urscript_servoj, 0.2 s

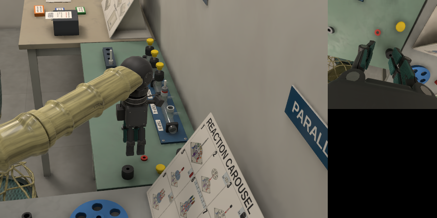R joints 116 63 71 116 -78 -89 42, 648 -325 91, 0 0 -100, 14 -99 0, 48. Torso joints 471. Camera 616 -1268 881, 9 81 -58, 100 -7 7
servoj([2.0174, 1.1067, 1.2431, 2.0176, -1.3607, -1.5523, 0.7366])
rq_move(146)
set_torso([0.471])

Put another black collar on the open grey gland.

servoj([2.0053, 1.1691, 1.2281, 2.0366, -1.3947, -1.5537, 0.6973])
